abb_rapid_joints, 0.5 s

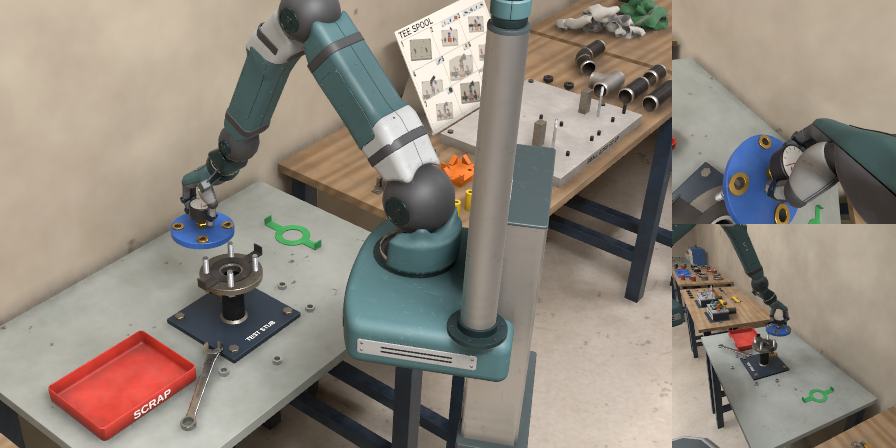R joints 30 38 116 -10 0, 532 -256 230, -2 1 -100, 87 -50 -2, 27, tips 16 25 124, 21 70 125, 4 65 125. Torso joints 816. Base. Camera -112 1333 1333, 19 -81 -55, -97 -23 0
MoveAbsJ [30.1,37.9,116.1,-9.7,-0.1], vmax, fine, tool0;
g_MoveTo 27.3;
Set_thumb [15.5,25.2,124.0];
Set_index [21.2,70.3,124.8];
Set_middle [4.2,64.7,124.6];
Set_torso [816.1];
Set_base [0.0,0.0,0.0];

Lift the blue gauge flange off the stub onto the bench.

MoveAbsJ [29.6,55.1,93.2,-4.6,-0.2], vmax, fine, tool0;
g_MoveTo 12.4;
Set_thumb [17.5,46.7,118.0];
Set_index [20.4,58.4,122.0];
Set_middle [3.9,58.9,122.6];
